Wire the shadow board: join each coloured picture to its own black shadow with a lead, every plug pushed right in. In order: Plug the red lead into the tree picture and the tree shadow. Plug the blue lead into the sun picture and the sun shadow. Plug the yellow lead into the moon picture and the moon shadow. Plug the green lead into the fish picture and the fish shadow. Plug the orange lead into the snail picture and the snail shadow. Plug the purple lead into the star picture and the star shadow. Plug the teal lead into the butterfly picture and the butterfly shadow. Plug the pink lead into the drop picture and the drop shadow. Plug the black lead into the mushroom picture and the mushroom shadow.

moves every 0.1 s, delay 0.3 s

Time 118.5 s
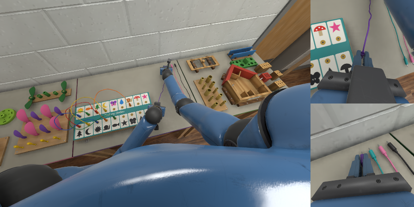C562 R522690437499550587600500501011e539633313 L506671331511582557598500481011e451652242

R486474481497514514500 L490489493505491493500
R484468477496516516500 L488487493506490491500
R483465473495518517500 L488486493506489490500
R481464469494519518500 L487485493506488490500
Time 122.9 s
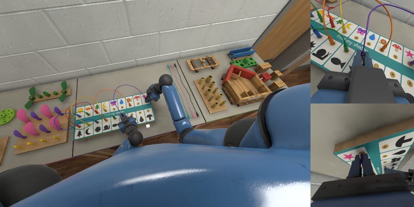C562 R486678347450587497507500400011e543650278 L448677320451550571583500556011e429648214

R499513498 L499513500497500499500
R499513498 L498510500
L498510500496500498500
R500512498498499497500
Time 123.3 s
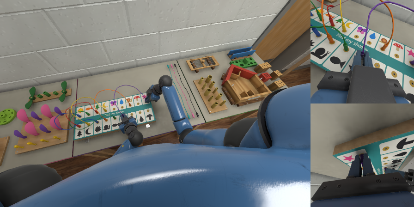C562 R486680348450587497507501400011e543650278 L448679320451549572583500556011e429649214

hold
hold
R500507499499500498500 L499506500498500499500
R501503500499500499500 L500502500499500499500
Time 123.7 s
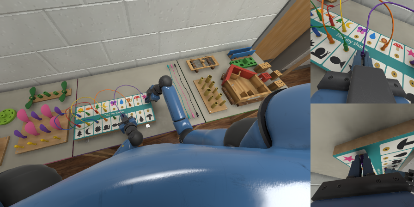C562 R486680348450587497507501400011e543650279 L448679321451550572583500556011e429649215

R501500500 L501499500499500500500
R501498500500500500500 L501497500
R501497500 L501497500500500500500
hold
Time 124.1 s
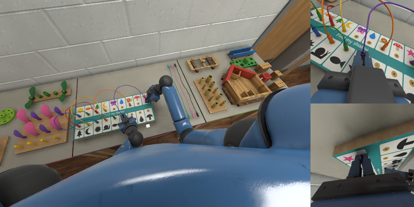C562 R486680347450586496507500400011e544650277 L449678320451550572583500556011e429648214

hold
R501499499 L501499499500500500500
hold
hold
hold
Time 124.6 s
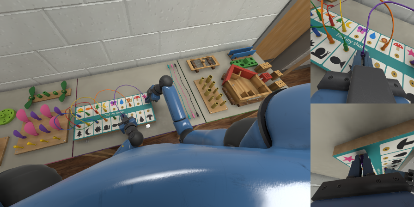C562 R487680347450587497507500400011e544650277 L449678319451551571583500556011e429648213

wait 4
R500499500500500500512 L500499500500500500512
hold
hold
hold
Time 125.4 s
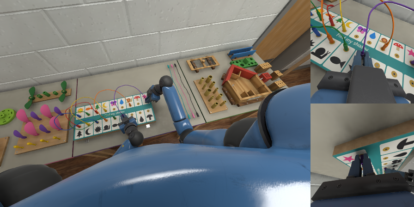C562 R487680347450586497507501400011e544650277 L449679319451551571583501556011e430649214

hold
L500501499
hold
R501500499
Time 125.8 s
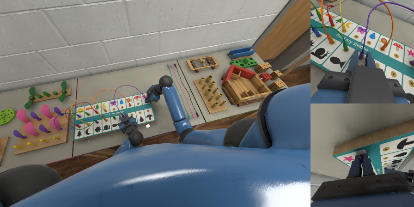C562 R486680347450586497507501400011e544650277 L449678320451551571583500556023e430649214

R501498499 L501498499
R504490500 L503493496501500500500
R507481502 L506488492
R511474501 L508485488501500500500
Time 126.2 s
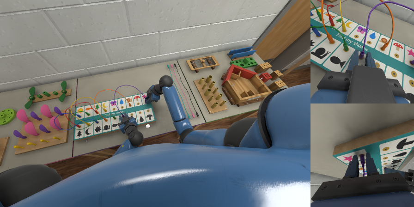C562 R487680347450586497507501400023e544650277 L449678319451551571583501556023e429649214

R513470504501500499500 L510484487500501499500
R514472515505498498500 L512486491496502494500
R515477526510496497500 L516489495491503488500
R519480536514494495500 L524490496489505486500
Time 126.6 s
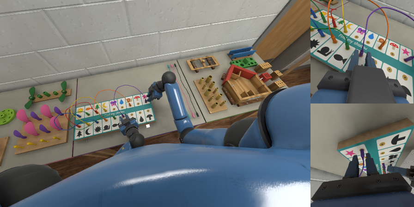C562 R490671347450587497507501400023e544650279 L452673315452550572583500556023e427648214

R524483543516493493500 L532491496489506485500
R529488547516492490500 L538494496489506484500
R533493549516491488500 L542497496488506484500
R534496549515491487500 L544501496487506485500
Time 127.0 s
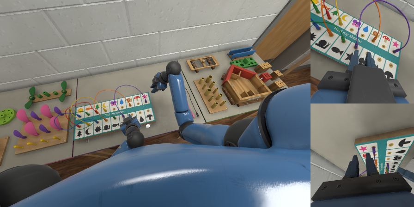C562 R497661358454588507513514402023e543648287 L459669313463564568585493552023e427649216

R535497549515490487500 L545505496486506486500
R535498549515490486500 L545509496486505487500
R536499549515490485500 L545512496485505488500
R536499549514490485500 L544514497485505489500
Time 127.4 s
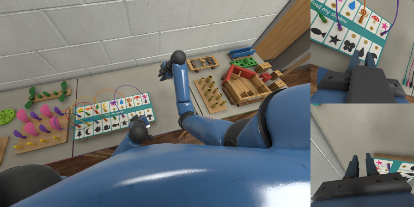C562 R512657382469592525533535412023e544643298 L479667311489583555587481546023e435651224

R536498549514490484500 L544515499484504491500
R537498548515490484500 L542516502483503493500
R537498548514489484500 L541516504483504494500
R537497548514489483500 L539516506482504495500
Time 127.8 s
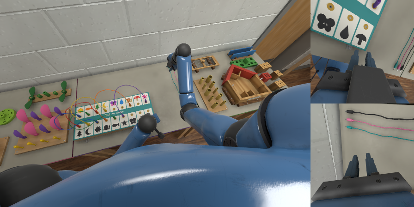C562 R528657404484590540554542427023e546638307 L499673309508593535586476544023e444653234

R536497547514490483500 L537515508481504496500
R536497545514490483500 L535513509481504497500
R536496544514489483500 L533510510481504498500
R533496541513490484500 L528506509482504499500
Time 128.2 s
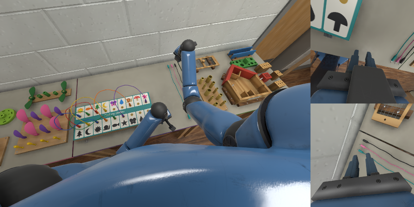C562 R545655425497582557575539447023e549633315 L517680311517598508587481545023e457651248

R530496536512492485500 L523503508484503499500
R524496529510493487500 L518501506486503499500
R519497521508494490500 L513501503489503500500
R512498514506496493500 L507502501492502501500
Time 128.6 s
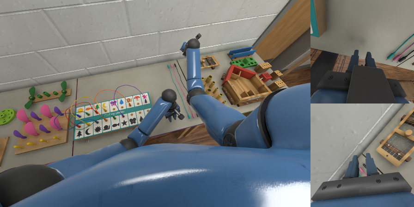C562 R560654444506570572590527466023e553626322 L531684315518596479590492544023e469645265

R507498508504498496500 L503503500495501501500
hold
R500500500
hold
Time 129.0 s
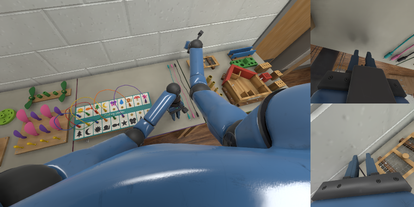C562 R568653452510561579596517476023e556622326 L536685317517591463591500541023e476638275

hold
B500499500
B500491500
R500500500 B501478500
R502501501500500500500 B502466500
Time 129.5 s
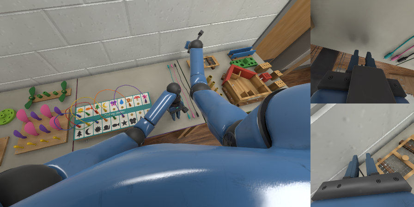C562 R568652453510560580596516476023e557621326 L536685317517591463591500541023e477638276

B502458500
B502457500
R502500500 B501463500
B501475500
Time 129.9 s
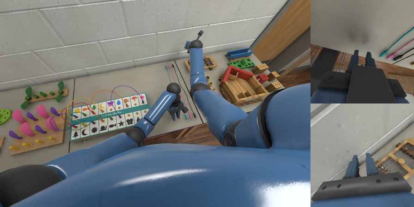C562 R569652453510560580596516476023e558621327 L537685317517591463591499541023e479638276

B500489500
hold
L497499499
hold
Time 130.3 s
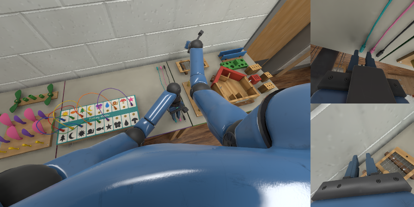C563 R567653453510560579596517476023e555621326 L535685316516591463591501541023e476637275

hold
hold
hold
hold
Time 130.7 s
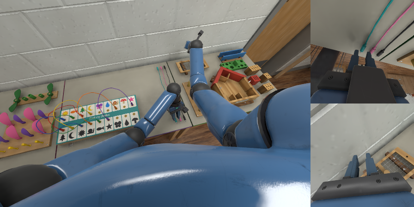C562 R569652453510560580596516476023e558621327 L536685317517591463591500541023e478638276

hold
hold
L500506500497500499500
L500511500494500497500
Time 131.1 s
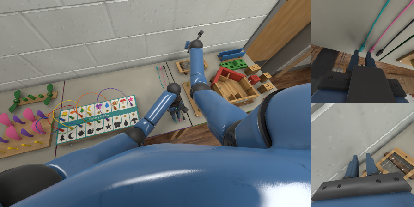C562 R568653453510560580596516476023e556621326 L536685317517591463591500541023e477638275

L500512501494500497500
L499511501496500498500
L499508499498500499500
L500506499499500499477
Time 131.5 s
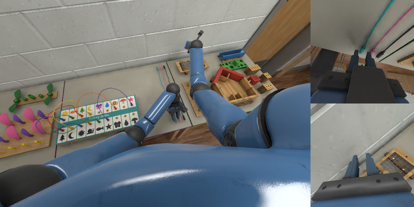C562 R568652453510560580596516476023e556621327 L536688317518589459591500541023e477637277

hold
hold
hold
hold
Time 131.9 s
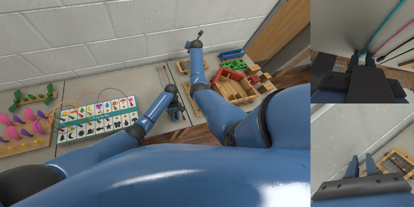C562 R568652453510560580596516476023e557621327 L536692317520587455591500541023e477636279

hold
R499500500
R495500500503499499500 L499497500499500497500
R488501499507497499500 L497491500498500494500
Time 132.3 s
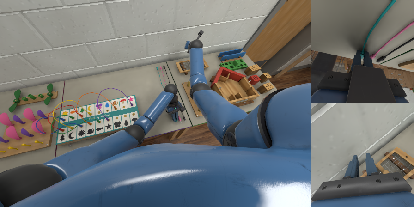C562 R568652453510560580596516476023e557621327 L536692317521587455591500541011e477636279

R479502498511496498500 L492485501497500490500
R469501497515494496500 L488483501497500488500
R456501495518491495500 L486484501497500488500
R447502494518490495500 L486488500499500489500
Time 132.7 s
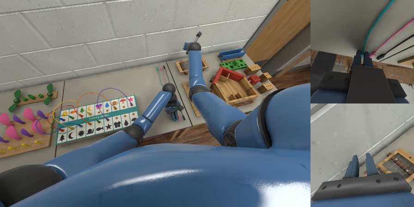C562 R564653453508554584597517480023e555624324 L535689317526584453591495541011e475637278

R441509495513489495500 L485493498504500492500
R440517495506488494500 L481499496510501497500
R449525493499490494500 L476501496519504502500
R459531490494493495500 L473500496525506506500
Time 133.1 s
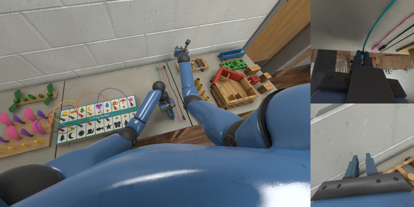C562 R547654451501533594599513494023e550632316 L530683317539578451589481541011e468640276

R468530488492495496500 L473498497528508509500
R475527486492496497500 L475497500529510510500
R478525484492497498500 L478496504528511511500
R479523484493498498500 L480495506527512512500
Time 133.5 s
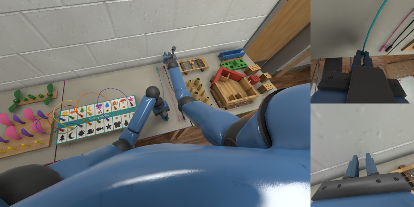C562 R523666447489535593599504510023e543632315 L518683316534591476592473527011e461647264

R480520484495498498500 L483494508526512511500
R483518484496498498500 L485494509524511510500
R485514486496498498500 L487494508520509509500
R488510489 L490494506515508507500
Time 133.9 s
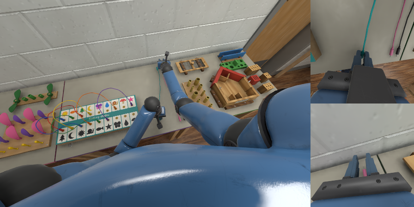C562 R513677441487545589599502513023e539633313 L508681317517598512598483500011e456651250

R491508492498499499500 L494496504511506505500
R495505495 L496498503507504504500
R498502498 L498499502504502502500
L500499501501500500500
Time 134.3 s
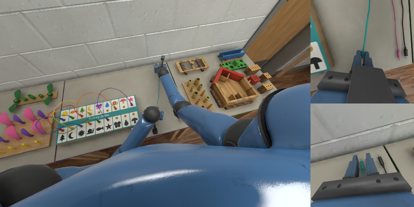C562 R507682435486549586599500516023e537635310 L503678321510593536599496485011e451653242

hold
R500499500
hold
hold
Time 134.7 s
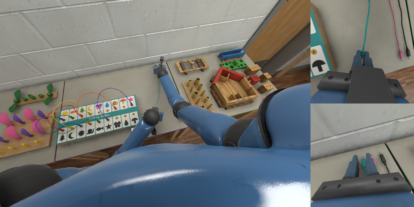C562 R506684434486550586599500516023e536635309 L502678321508591542598500481011e449653240

hold
R501499500
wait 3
R500506499500501500500
R500512498
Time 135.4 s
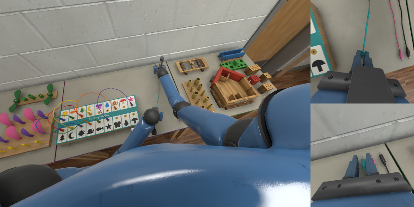C562 R506684434486550586599500516023e536635309 L502678321508591541598500481011e449653240

R499513498500501500500
R499511499
R500508500500501500500
R500506500500501500477
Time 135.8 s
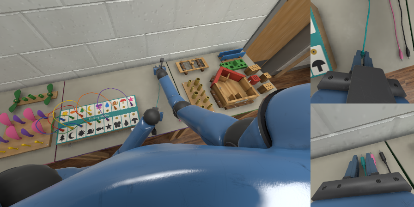C562 R506687434487550586599500515023e536635310 L502678321508591541598500481011e449653240

hold
hold
hold
hold
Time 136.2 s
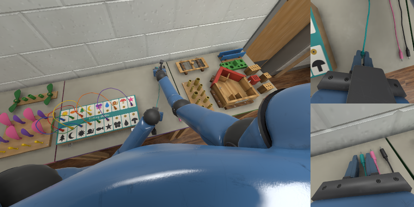C562 R506690434488550586599500514023e535634311 L502678322508591541598500481011e449653240

hold
R500500500499500500500 L499500500
R497497498498502501500 L497498499502498499500
R492492495496504502500 L495496498503496497500
R485485492494506503500 L492493497505494495500
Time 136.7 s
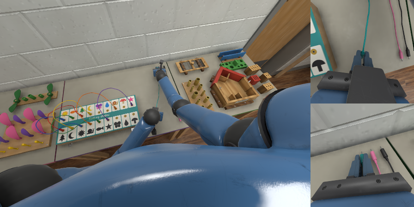C562 R506690434488550586599500514011e535634311 L502678322508591541598500481011e449653240

R479480488492508505500 L488490496507491494500
R474475482489511506500 L485487496508488493500
R470470477487512507500 L484485497509487491500
R466467473486513507500 L482483497511486490500
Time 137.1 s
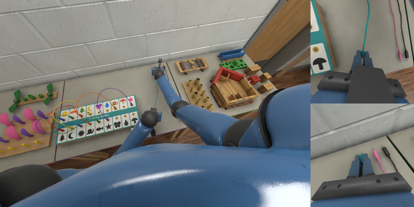C562 R503688432490553584599503510011e533634309 L500677321509589545599497485011e446653236

R464465469486515508500 L481481497511485490500
R463464466485515508500 L480480497511485490500
R462466463485515509500 L479480498511485490500
R461468461485515509500 L479480499511485490500
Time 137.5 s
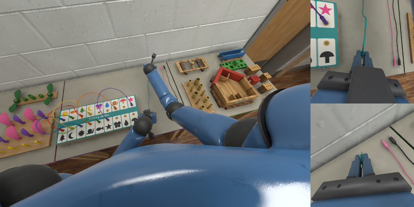C562 R489675422499569573598514489011e526634307 L493670319510580560599484505011e439652227

R460470459484514509500 L478479500511485491500
R459471457484513510500 L476479500511485493500
R457472456484513511500 L474480500510486496500
R456473455484512511500 L473481501509487499500
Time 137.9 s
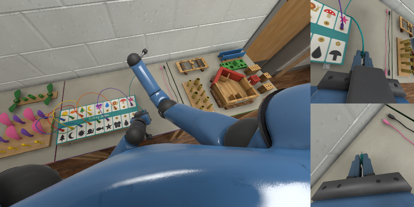C562 R473660405503583556590521463011e516628309 L484661318506567574591466523011e431650219

R456473454484511511500 L471482501509487501500
R456474454485510512500 L470485501507487503500
R455476453486509512500 L469489501505487505500
R454477452485508512500 L467493500502487508500
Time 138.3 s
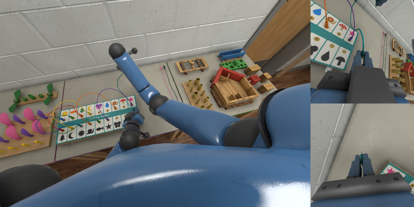C562 R454648386498594535577523441011e505620310 L472652319494555583582455536011e426648214

R454478452485508513500 L466499498499488510500
R454482451484508514500 L465510497496489512500
R455489451483508514500 L465521496493490514500
R458503452482507513500 L470533496490491515500
